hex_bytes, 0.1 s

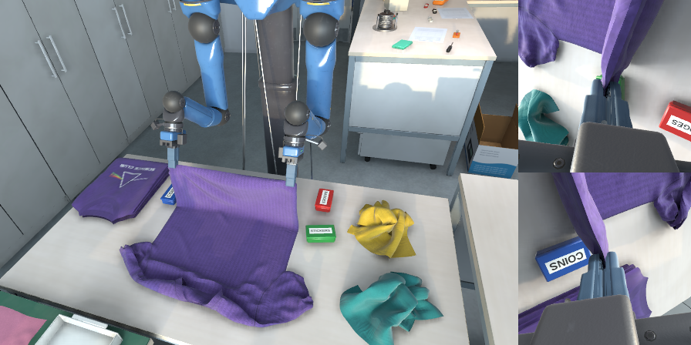R -371 724 974, -14 90 -42, -28 -45 -85, 4. L 44 725 837, -14 90 -42, 28 44 85, 4. Base. Camera 1713, -5 63 78, 100 8 0

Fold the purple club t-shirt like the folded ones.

8008D57B879D8007FFEFE8027277BD870801801EF9800800800
